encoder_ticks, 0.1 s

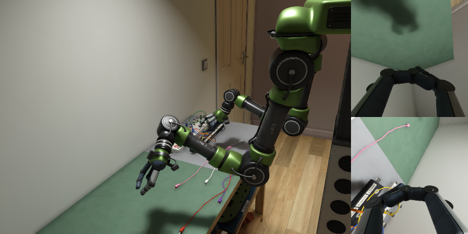R joints 6 -2 114 13 -93 -59, 553 -143 976, 58 66 -49, 15 50 85, 0, tips 0 -17 145, 12 -22 97, -12 20 146. L joints 15 8 113 -66 -106 -73, 480 494 1039, 28 57 -77, -75 63 19, 0, tips 0 18 145, 12 21 97, -12 -20 147. Torso joints 685. Base. Camera -52 1080 1624, 50 -78 -39, -85 -52 -7
2111,2024,3350,2191,992,1372,0,0,-17,145,12,-22,97,-12,20,146,2215,2134,3330,1292,839,1222,0,0,18,145,12,21,97,-12,-20,147,685,0,0,2048

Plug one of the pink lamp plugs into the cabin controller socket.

2032,2038,3326,2258,946,1539,0,0,-18,146,12,-21,97,-12,21,145,2215,2134,3330,1292,839,1222,0,0,18,146,12,21,98,-12,-20,147,685,0,0,2048
